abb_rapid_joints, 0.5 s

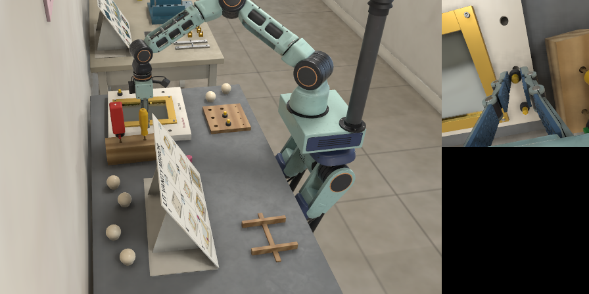R joints 45 58 49 81 -47 63 12, 592 -163 80, 0 0 -100, -1 100 0, 20. Torso joints 375. Base. Camera 681 1396 1109, -19 -78 -59, -98 21 3
MoveAbsJ [45.0,58.3,49.5,80.5,-47.0,62.7,12.1], vmax, fine, tool0;
g_MoveTo 20.3;
Set_torso [375.3];
Set_base [0.0,0.0,0.0];

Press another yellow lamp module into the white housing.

MoveAbsJ [43.9,60.6,47.5,80.5,-48.1,60.1,12.7], vmax, fine, tool0;
g_MoveTo 0.0;
